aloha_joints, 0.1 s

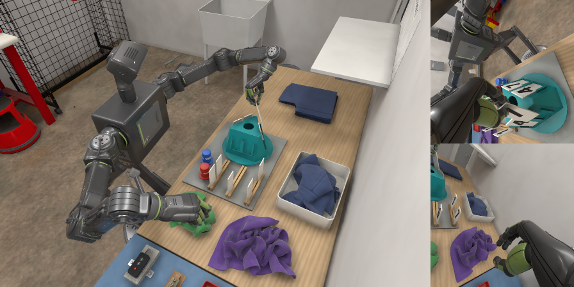R joints 85 63 -36 80 99 -90 -20, 506 -377 321, 20 16 -97, 74 62 26, 21, tips 15 29 124, 23 65 125, 6 65 125, -10 40 66, -22 40 59. L joints 106 49 -84 65 133 -116 -132, 477 289 244, 28 -34 -90, 90 41 12, 0, tips 14 -40 123, 24 -51 125, 7 -53 125, -10 -43 56, -22 -42 51. Torso joints 370. Base. Camera 749 -730 1020, -31 64 -70, 92 40 -4
[1.857, 0.857, -1.466, 1.133, 2.321, -2.017, -2.302, 0.00, 0.014, -0.040, 0.123, 0.024, -0.051, 0.125, 0.007, -0.053, 0.125, -0.010, -0.043, 0.056, -0.022, -0.042, 0.051, 1.482, 1.097, -0.625, 1.391, 1.722, -1.572, -0.356, 0.21, 0.015, 0.029, 0.124, 0.023, 0.065, 0.125, 0.006, 0.065, 0.125, -0.010, 0.040, 0.066, -0.022, 0.040, 0.059, 0.370, 0.000, 0.000, 0.000]

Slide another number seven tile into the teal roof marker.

[1.830, 0.855, -1.465, 1.121, 2.349, -2.023, -2.290, 0.00, 0.022, -0.082, 0.097, 0.016, -0.025, 0.111, 0.005, -0.032, 0.111, -0.010, -0.043, 0.056, -0.022, -0.041, 0.052, 1.481, 1.097, -0.625, 1.391, 1.722, -1.572, -0.356, 0.22, 0.015, 0.029, 0.124, 0.023, 0.065, 0.125, 0.006, 0.066, 0.125, -0.010, 0.040, 0.066, -0.022, 0.040, 0.059, 0.370, 0.000, 0.000, 0.000]
